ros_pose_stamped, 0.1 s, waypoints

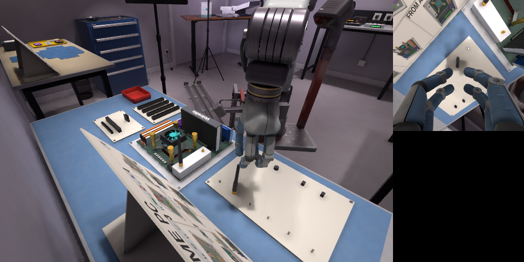R 819 -180 130, 0 -1 -100, -99 -14 0, 20, tips 18 -18 147, 18 18 147, -18 18 146, -18 -17 146. Base. Camera 1157 -263 439, -81 -9 -59, -11 99 -1
pose: {position: {x: 0.8194, y: -0.1800, z: 0.1303}, orientation: {x: 0.755, y: -0.656, z: 0.003, w: 0.001}}
gripper: {position: 0.0196}
thumb: {thumb_x: 0.0181, thumb_y: -0.0178, thumb_z: 0.1472}
index: {index_x: 0.0184, index_y: 0.0178, index_z: 0.1469}
middle: {middle_x: -0.0184, middle_y: 0.0177, middle_z: 0.1464}
ring: {ring_x: -0.0184, ring_y: -0.0169, ring_z: 0.1464}
base: {forward: 0.0000, left: 0.0000, turn_left: 0.000}

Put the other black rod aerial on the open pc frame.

pose: {position: {x: 0.8223, y: -0.1836, z: 0.1057}, orientation: {x: 0.758, y: -0.652, z: 0.003, w: -0.001}}
gripper: {position: 0.0197}
index: {index_x: 0.0184, index_y: 0.0177, index_z: 0.1472}
middle: {middle_x: -0.0184, middle_y: 0.0176, middle_z: 0.1465}
ring: {ring_x: -0.0184, ring_y: -0.0177, ring_z: 0.1464}
base: {forward: 0.0001, left: 0.0001, turn_left: 0.000}
